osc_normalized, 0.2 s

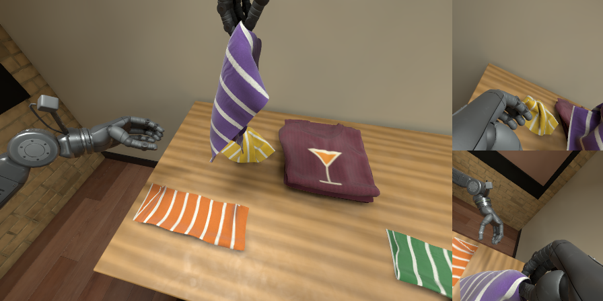R 454 -39 1272, 0 1 -100, 43 90 0, 0, tips 16 43 124, 21 58 124, 4 53 126, -12 51 122, -28 53 109. L 444 174 1036, -5 -92 -39, -99 0 11, 46, tips 14 -17 125, 21 -77 125, 4 -77 125, -12 -78 122, -28 -80 109. Base. Head 0 46. Camera 108 -12 1373, 66 1 -76, 0 -100 -1

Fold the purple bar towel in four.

[0.005, -0.027, 0.000, -0.001, -0.005, -0.181, 1.00, 0.000, 0.000, 0.000, 0.000, 0.000, 0.000, 0.000, 0.000, 0.000, 0.000, 0.000, 0.000, 0.000, 0.000, 0.000, -0.065, 0.007, -0.053, -0.064, -0.047, 0.142, 0.05, 0.000, 0.000, 0.000, 0.000, 0.000, 0.000, 0.000, 0.000, 0.000, 0.000, 0.000, 0.000, 0.000, 0.000, 0.000, 0.000, 0.000, 0.000, 0.000, 0.000]
